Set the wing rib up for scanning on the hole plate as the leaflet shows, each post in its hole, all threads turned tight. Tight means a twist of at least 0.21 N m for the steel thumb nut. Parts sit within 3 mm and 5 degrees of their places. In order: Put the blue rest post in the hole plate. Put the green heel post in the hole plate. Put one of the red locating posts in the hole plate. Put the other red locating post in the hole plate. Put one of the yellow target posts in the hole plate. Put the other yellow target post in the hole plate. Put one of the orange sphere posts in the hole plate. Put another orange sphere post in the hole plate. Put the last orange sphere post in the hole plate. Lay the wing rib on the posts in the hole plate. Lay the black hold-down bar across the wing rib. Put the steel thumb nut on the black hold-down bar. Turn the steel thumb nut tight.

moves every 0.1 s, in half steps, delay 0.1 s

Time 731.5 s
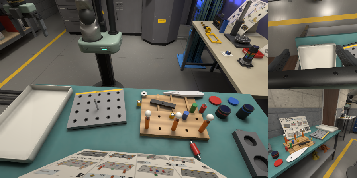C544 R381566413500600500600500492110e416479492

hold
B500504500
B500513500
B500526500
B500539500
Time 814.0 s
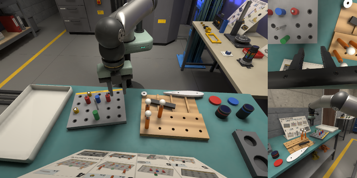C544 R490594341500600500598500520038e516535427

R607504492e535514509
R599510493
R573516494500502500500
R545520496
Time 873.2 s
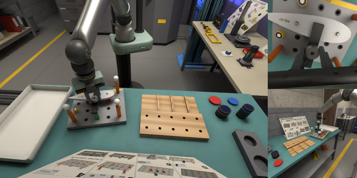C544 R458613348500600500589500545031e478519430

R499500502501612498500
R499500502501612498500
R499500502501612498500
R499500502501612498500
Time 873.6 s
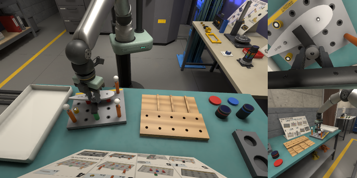C544 R458613348500600499588500453031e484520428

R499500502501612498500
R499500502500612500500
R499500502500612500500
R499500502500612500500e531518489
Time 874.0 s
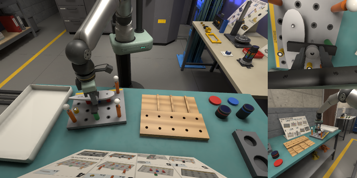C544 R458613348500600500532500405031e490522427

R500500500500612500500
R500500500500612500500
R500500500500612500500
R500500500500612500500
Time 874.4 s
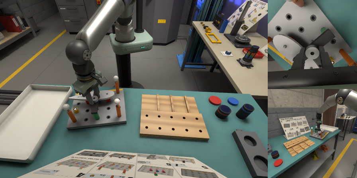C544 R458613348499600500450500414031e496526426

R500500500501612498500
R500500500501604498500
R500500500500564500500
R500500500500522500500
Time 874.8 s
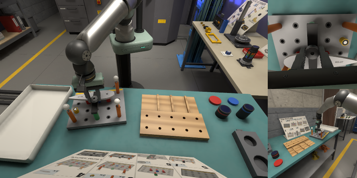C544 R458613348500600500401500489031e500530424

hold
hold
R500500500500500500513
hold
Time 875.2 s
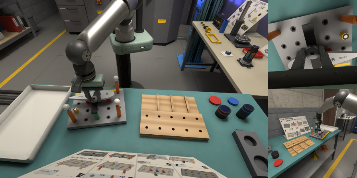C544 R458613348499600500400500499031e501530424

hold
hold
R500500500500474500500
R500500500500430500500
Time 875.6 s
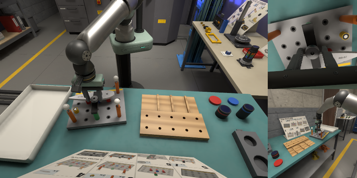C544 R458613348499600500400499497044e501530424

R499500502500400500500e484486503
R500500500500390500500
R500500500500388500500
R498500499500388500500
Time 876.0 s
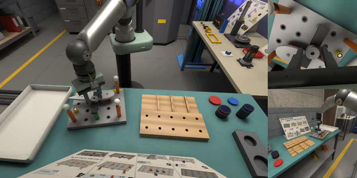C544 R458613348499600500429500430044e498527425

R500500500500388500500
R500500500500388500500
R500498500500388500500
R500500500500388500500
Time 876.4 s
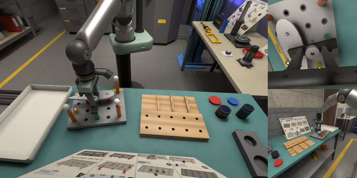C544 R458613348499600500506500400044e492523427

R501500498500388500500e478492503
R500500500500388500500
R502500501500388500500
R500498500500388500500
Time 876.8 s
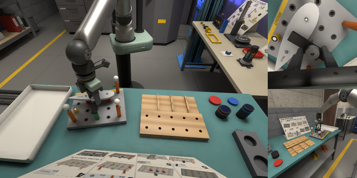C544 R458613348500600500573500431044e486521428

R500498500500388500500
R500500500500388500500
R500500500500388500500
R500500500500388500500
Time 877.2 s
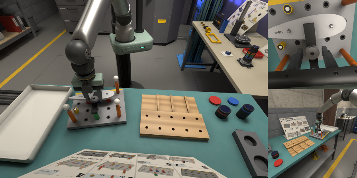C544 R458613348500600500598500520044e480519429

R500500500500390500500
R500500500500390500500
R500500500500388500500
R499500502500388500500
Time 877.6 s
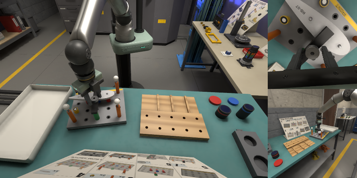C544 R458613348500600500550500587044e473519430

R499500502500388500500e478500503
R500500500500388500500
R501500498498388499500
R500500500498390499500
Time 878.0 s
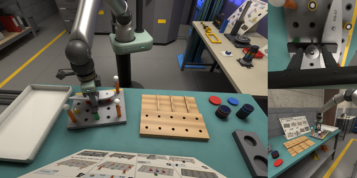C544 R458613348500600501467499594044e467519431

R500500500500414500500
R500500500500458500500
hold
hold
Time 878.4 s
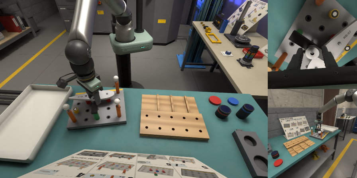C544 R458613348500600500425500567044e463519432

hold
R500502500500500500460
R500500500500500500460
R500500500500500500465
hold
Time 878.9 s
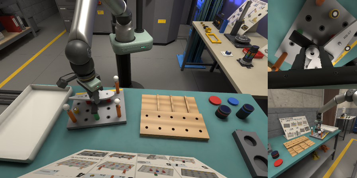C544 R458613348500600500425500567031e463519432

R500500500500526500500
R500500500500572500500
R500500500500602500500
R500500500500610500500
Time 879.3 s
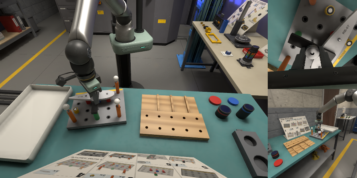C544 R458613348500600500445500583030e465519431

R500500500500612500500
R500500500500612500500
R499500502501612498500
R499500502501612498500
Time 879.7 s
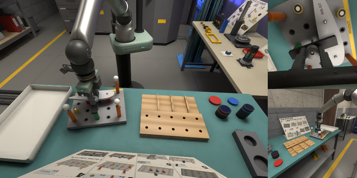C544 R458613348500600500515500599030e471518431

R499500502502612501500
R499502502502612501500
R499502502502612501500e536506493
R499502502503612499500
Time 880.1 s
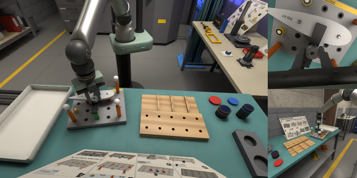C544 R458613348500600499590500544030e477518430

R499502502501612498500
R499502502500612500500
R499502502503612499500
R499502502503612499500
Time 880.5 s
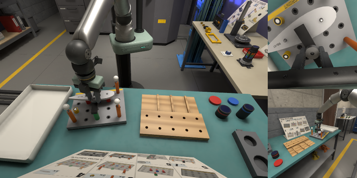C544 R458613348500600499592500462030e484520428

R500502500500612500500
R499502502500612500500
R499502502500612500500
R499502502500612500500
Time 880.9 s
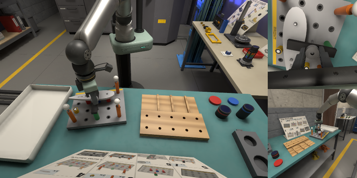C544 R458613348500600500532500405030e489522427

R500502500500612500500e530520493
R499502502500612500500
R499502502500612500500
R499502502500612500500
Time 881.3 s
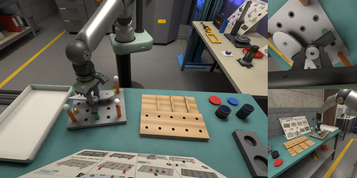C544 R458613348500600500450500414030e495526426

R499502502500612500500
R499502502502612501500
R500502500502586501500
R500502500500542500500
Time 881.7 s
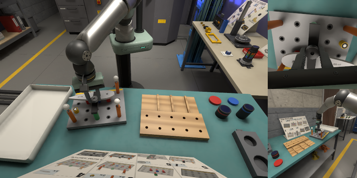C544 R458613348500600500402500481030e500529425

hold
hold
R500502500500500500514
hold
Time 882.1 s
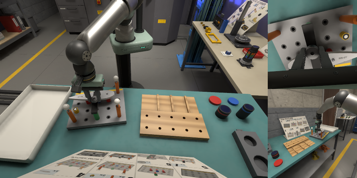C544 R458613348500600500400500499030e501530424

hold
hold
R500498500500492500500
R498500499500452500500e496496501
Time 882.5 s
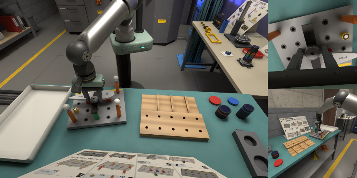C544 R458613348500600500400500500044e501530424

R498500499500410500500
R500500500500392500500
R500498500500388500500
R500500500500388500500
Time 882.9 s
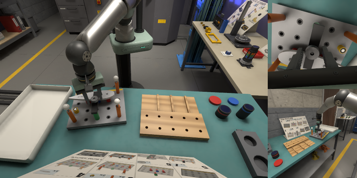C544 R458613348499600500416500446044e498528425

R500500500500388500500
R499498502500388500500
R500498500500388500500
R501500498500388500500e480490504
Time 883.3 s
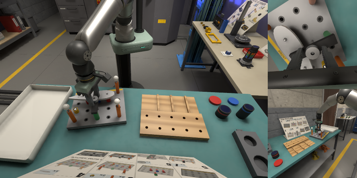C544 R458613348499600500485500401044e492524426

R500500500500390500500
R502500501500390500500
R500500500500388500500
R500500500500388500500
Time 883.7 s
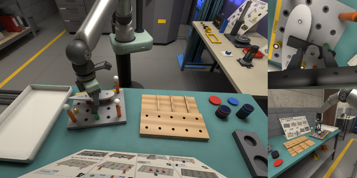C544 R458613348500600499565500424044e487521428

R500498500500388500500
R500500500500388500500
R500502500500388500500
R500500500500388500500
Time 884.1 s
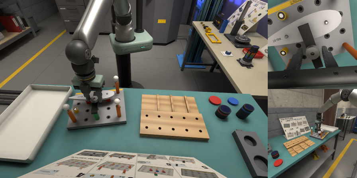C544 R458613348500600500599500488044e481519429

R500498500500388500500
R500500500500388500500
R500500500500388500500
R500500500500388500500
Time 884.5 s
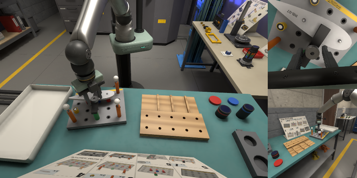C544 R458613348500600500567500575044e474519430

R500500500500388500500e480500504
R500500500500388500500
R502500501500388500500
R499500502498390499500
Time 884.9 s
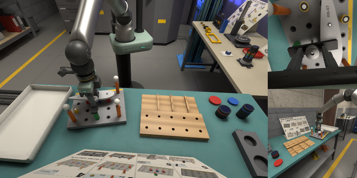C544 R458613348500600501487499599044e469519431

R499500502498396499500
R500500500500436500500
R501500498500478500500
hold
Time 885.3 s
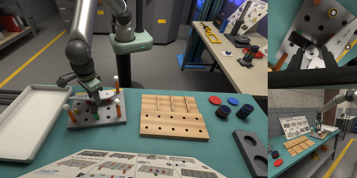C544 R458613349500600500427500568044e463519432

hold
R500502500500500500460
R500502500500500500460
R500500500500500500468
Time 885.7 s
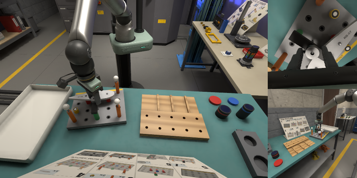C544 R458613348500600500425500567032e463519432

hold
R500500500500508500500
R500500500500548500500
R500500500500590500500
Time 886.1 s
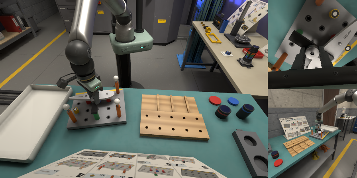C544 R458613348500600500427500568031e463519432

R500500500500608500500
R500500500500612500500
R500500500501612498500
R500500500501612498500
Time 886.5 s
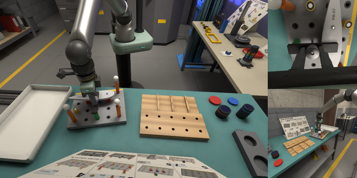C544 R458613348500600500494500600031e469518431

R500500500502612501500
R499500502502612501500
R499502502503612499500
R499502502501612498500
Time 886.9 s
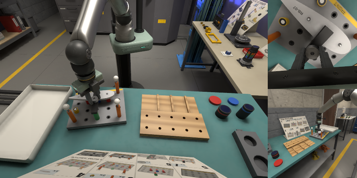C544 R458613348500600500571500570031e475518430

R500502500501612498500
R500502500501612498500e534510492
R500502500501612498500
R499502502501612498500
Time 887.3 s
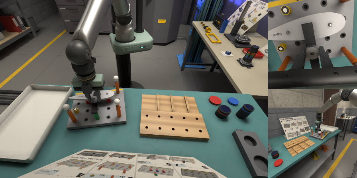C544 R458613348500600499600500493031e482519429

R499502502501612498500
R499502502501612498500
R499502502501612498500
R499502502501612498500
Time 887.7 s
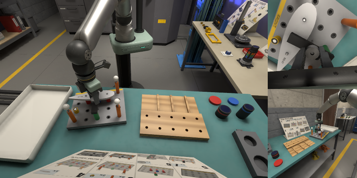C544 R458613348500600499568500427031e488521428

R499502502500612500500
R499502502500612500500
R499502502500612500500
R499502502500612500500
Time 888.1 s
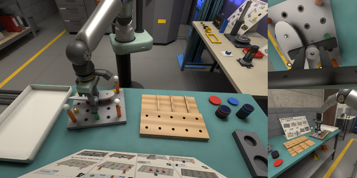C544 R458613348500600500479499402031e493524426

R499502502500612500500
R499502502501612498500e526524491
R499502502501612498500
R499502502502604501500
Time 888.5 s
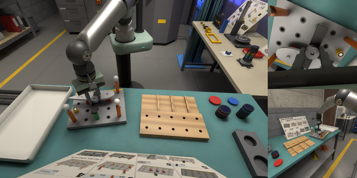C544 R458613348500600500418499442031e499528425

R500502500502564501500
hold
hold
hold
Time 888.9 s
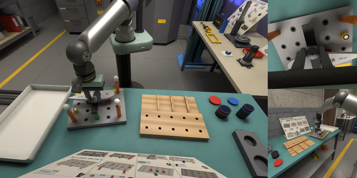C544 R458613348500600500400500499031e501531424

R500502500500500500513
hold
R500500500
hold
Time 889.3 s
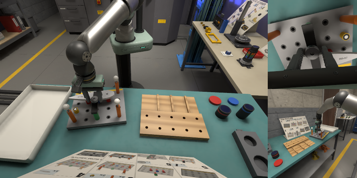C544 R458613348500600500400500499044e501531424

R500500500500476500500
R500500500500430500500
R497500501502398501500
R500498500500388500500
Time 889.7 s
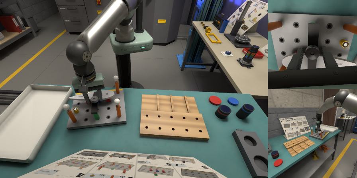C544 R458614348500600500406500465044e500530425

R500498500500388500500
R500500500500388500500
R500500500500388500500
R500500500500390500500e482486505
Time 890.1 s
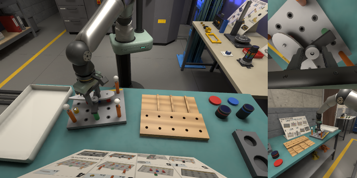C544 R458614348500600500465500406044e495525426

R500498500500388500500
R500500500500388500500
R500500500500390500500
R500500500500388500500
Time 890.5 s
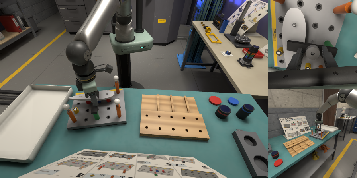C544 R458613348500600500547500412044e490522427

R500500500500388500500
R500500500500390500500
R500500500500388500500
R500500500500388500500
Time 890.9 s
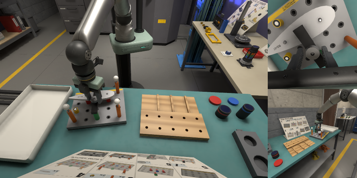C544 R458613348500600500594500467044e483520428

R500500500500390500500
R500500500500388500500
R500500500500388500500e477498505
R500500500500388500500
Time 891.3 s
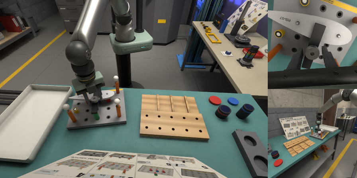C544 R458613348500600500581500558044e476519429

R502500501500388500500
R500498500500390500500
R500500500500390500500
R500500500500388500500
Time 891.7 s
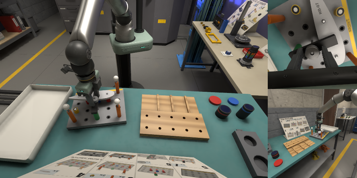C544 R458613348500600500510500599044e471519430

R499500502500388500500
R500500500498388499500
R500502500498414499500
R500500500500460500500
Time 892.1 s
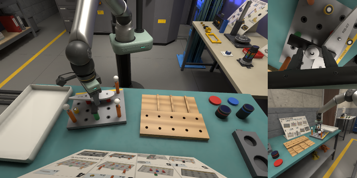C544 R458613348500600500439500580044e464519431

hold
R500500500500500500500
hold
R500500500500500500460
R500500500500500500460
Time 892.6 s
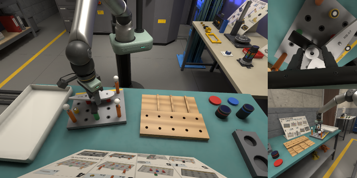C544 R458613348500600500426500567044e463519432

R500500500500500500460
hold
R500500500500526500500
R500500500500572500500
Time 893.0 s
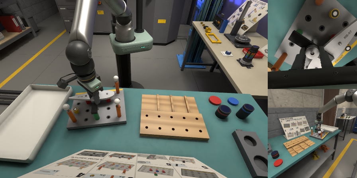C544 R458613348500600500428500569031e463519432

R500500500500602500500
R500500500500610500500
R500500500500612500500
R499500502500612500500
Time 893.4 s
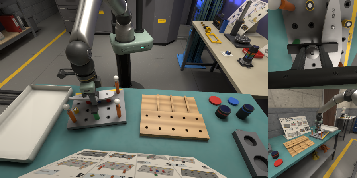C544 R458613348500600500484500599031e468519431

R499500502500612500500e533500494
R499500502500612500500
R499500502501610498500
R499500502501610498500
